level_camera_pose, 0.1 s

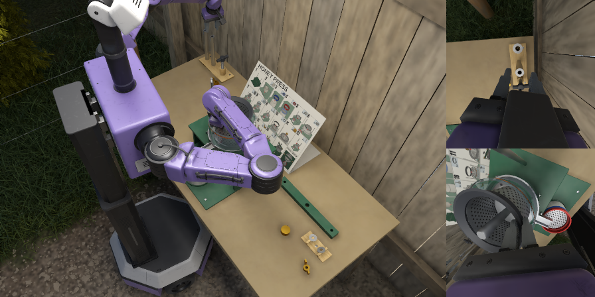R -10 1107 920, 11 96 25, -40 27 -88, 12. L -70 1150 1580, -9 97 23, 94 0 35, 40. Base. Camera 1394, -1 80 59, 100 1 0
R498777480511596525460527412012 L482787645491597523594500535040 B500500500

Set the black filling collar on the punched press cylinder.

R498777480511596525460527412008
